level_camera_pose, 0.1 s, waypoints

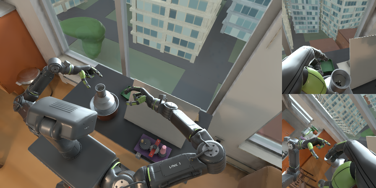R -61 761 533, -98 16 -10, -11 -4 99, 50, tips 15 14 124, 24 80 125, 6 79 125, -10 40 66, -21 39 60. L -259 811 682, 57 73 -37, -56 1 -83, 58, tips 15 3 124, 15 -98 125, 6 -43 71, -10 -41 62, -21 -40 56. Base. Camera 1111, 1 81 59, 100 -1 0
R485690383402516490489496599050t500500500i500500500m500500500r500500500l500500500 L435703420557573463444501417058t500500500i500500500m500500500r500500500l500500500 B500500500

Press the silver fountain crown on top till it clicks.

R485690383402516490489496599051r500499499l499500499 L432702425566573480470502405057t501499500i500501500m500500502r500500503l500500503 B501500501
